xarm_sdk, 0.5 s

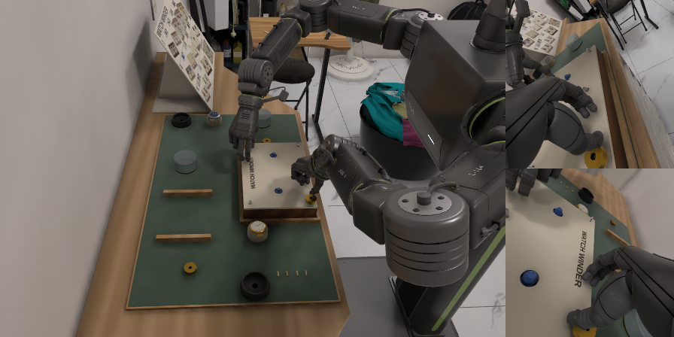R 499 -107 886, 0 0 -100, 34 94 0, 43, tips 14 7 105, 20 62 105, 5 62 105, -9 34 56, -18 33 50. L 360 29 889, 0 0 -100, -33 94 0, 26, tips 10 -23 103, 20 -62 105, 5 -62 105, -8 -34 55, -18 -32 50. Base. Camera 551 685 1539, -6 -74 -67, -100 6 3
right.set_servo_cartesian([499.2, -107.0, 886.4, -179.9, -0.2, 159.9])
right.set_gripper_position(450)
right.move_thumb(13.5, 6.7, 104.7)
right.move_index(20.2, 61.6, 105.4)
right.move_middle(5.0, 62.3, 105.0)
right.move_ring(-8.5, 33.9, 55.6)
right.move_little(-18.4, 32.6, 50.4)
left.set_servo_cartesian([359.6, 29.3, 888.7, 179.9, 0.0, -160.5])
left.set_gripper_position(277)
left.move_thumb(10.5, -23.2, 103.0)
left.move_index(19.9, -61.9, 105.1)
left.move_middle(4.8, -62.2, 105.0)
left.move_ring(-8.2, -33.6, 55.5)
left.move_little(-18.0, -32.4, 50.3)
base.move(0.0, 0.0, 0.0)

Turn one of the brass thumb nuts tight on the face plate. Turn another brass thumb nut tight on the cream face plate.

right.set_servo_cartesian([516.6, -130.9, 885.7, -180.0, 0.0, 160.0])
right.set_gripper_position(378)
right.move_thumb(3.0, 14.1, 103.6)
right.move_index(20.2, 61.7, 105.4)
right.move_ring(-8.5, 33.9, 55.2)
right.move_little(-18.2, 32.5, 50.5)
left.set_servo_cartesian([381.1, 54.2, 886.9, 180.0, -0.2, -160.3])
left.set_gripper_position(369)
left.move_thumb(14.8, -14.0, 104.6)
left.move_index(19.9, -62.0, 105.1)
left.move_middle(4.8, -62.3, 105.0)
left.move_ring(-8.3, -33.6, 55.4)
left.move_little(-17.8, -32.4, 50.3)
base.move(-0.4, 0.4, 0.1)
